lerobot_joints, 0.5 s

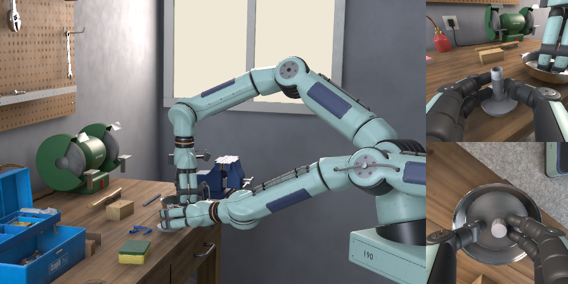R joints 76 37 31 69 -55 76 -141, 374 -809 36, 0 0 -100, 22 97 0, 36, tips 0 -30 176, 15 28 178, -15 30 178. L joints -69 103 -31 38 -23 -25 146, 483 -674 38, 30 -92 -26, -95 -31 0, 15, tips 0 21 177, 15 -15 177, -15 -19 177. Torso joints 517. Camera 1317 1010 573, -49 -86 -17, -87 50 2
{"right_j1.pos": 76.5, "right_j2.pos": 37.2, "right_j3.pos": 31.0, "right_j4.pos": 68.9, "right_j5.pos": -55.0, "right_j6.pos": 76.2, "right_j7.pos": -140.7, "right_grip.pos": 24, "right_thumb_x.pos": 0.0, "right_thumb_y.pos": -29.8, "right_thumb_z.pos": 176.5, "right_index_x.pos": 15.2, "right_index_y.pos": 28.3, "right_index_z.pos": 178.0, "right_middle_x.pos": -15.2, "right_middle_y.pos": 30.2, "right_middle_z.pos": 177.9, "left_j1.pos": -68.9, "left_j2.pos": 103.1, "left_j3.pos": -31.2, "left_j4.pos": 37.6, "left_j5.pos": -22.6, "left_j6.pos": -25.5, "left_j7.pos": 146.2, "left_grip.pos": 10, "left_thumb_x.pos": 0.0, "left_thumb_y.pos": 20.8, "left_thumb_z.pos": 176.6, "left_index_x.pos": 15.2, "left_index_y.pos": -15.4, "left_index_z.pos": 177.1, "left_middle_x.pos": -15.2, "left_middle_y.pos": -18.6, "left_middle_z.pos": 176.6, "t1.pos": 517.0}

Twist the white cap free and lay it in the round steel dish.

{"right_j1.pos": 77.6, "right_j2.pos": 33.5, "right_j3.pos": 32.1, "right_j4.pos": 70.6, "right_j5.pos": -53.1, "right_j6.pos": 76.0, "right_j7.pos": -141.3, "right_grip.pos": 28, "right_thumb_x.pos": 0.0, "right_thumb_y.pos": -33.2, "right_thumb_z.pos": 176.5, "right_index_x.pos": 15.2, "right_index_y.pos": 31.6, "right_index_z.pos": 178.0, "right_middle_x.pos": -15.2, "right_middle_y.pos": 31.8, "right_middle_z.pos": 177.9, "left_j1.pos": -68.9, "left_j2.pos": 103.1, "left_j3.pos": -31.2, "left_j4.pos": 37.6, "left_j5.pos": -22.4, "left_j6.pos": -25.6, "left_j7.pos": 146.0, "left_grip.pos": 12, "left_thumb_x.pos": 0.0, "left_thumb_y.pos": 22.9, "left_thumb_z.pos": 176.2, "left_index_x.pos": 15.2, "left_index_y.pos": -17.5, "left_index_z.pos": 177.5, "left_middle_x.pos": -15.2, "left_middle_y.pos": -20.7, "left_middle_z.pos": 176.7, "t1.pos": 517.1}
